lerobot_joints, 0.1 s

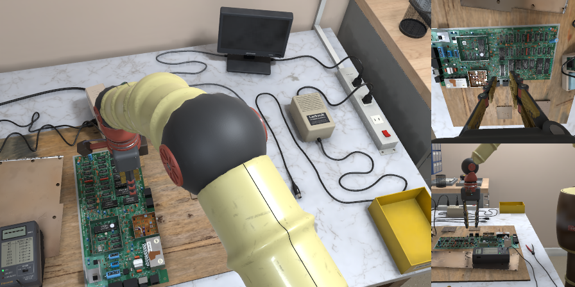R joints 28 41 23 71 0 44 106, 639 -324 90, 0 0 -100, 71 -71 0, 32. Torso joints 237. Camera 241 70 1017, 25 -53 -81, -86 -50 6
{"j1.pos": 28.2, "j2.pos": 41.1, "j3.pos": 23.0, "j4.pos": 71.5, "j5.pos": 0.4, "j6.pos": 44.2, "j7.pos": 106.3, "grip.pos": 24, "t1.pos": 237.5}

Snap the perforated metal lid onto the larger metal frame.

{"j1.pos": 32.8, "j2.pos": 44.8, "j3.pos": 20.8, "j4.pos": 66.7, "j5.pos": -0.3, "j6.pos": 47.6, "j7.pos": 102.2, "grip.pos": 51, "t1.pos": 237.4}
